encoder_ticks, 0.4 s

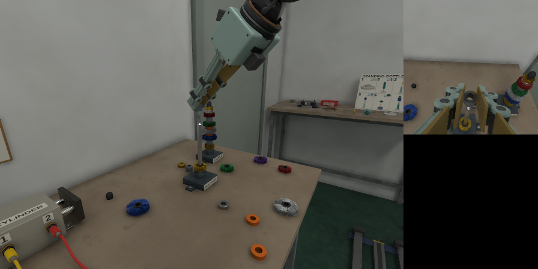R joints 48 27 134 121 32 24, 622 -433 264, 70 -10 -71, -14 -99 0, 23. Torso joints 164. Camera 266 49 351, 56 -77 -30, -81 -58 -2
2598,2354,3568,3426,2416,2316,23,164

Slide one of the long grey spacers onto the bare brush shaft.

2599,2365,3570,3440,2422,2296,1,164
